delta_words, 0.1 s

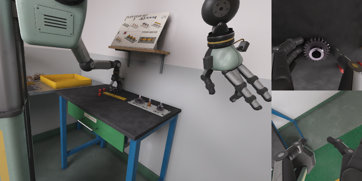R 274 87 409, 38 91 18, 42 1 -91, 50, tips 0 -35 145, 23 102 129, 0 33 147, -23 103 129. L -157 346 1277, 0 100 1, -66 1 -75, 67, tips 0 44 145, 23 -40 147, 0 -40 147, -23 -40 147. Base. Camera 1153, 3 25 97, 99 -11 0

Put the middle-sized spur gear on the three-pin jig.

R right 0 open 1t500500500i500501500m500500500r500500500 L down 1 tipaway 0 close 4t500495500i500505500m500499501r500505500 B500500500
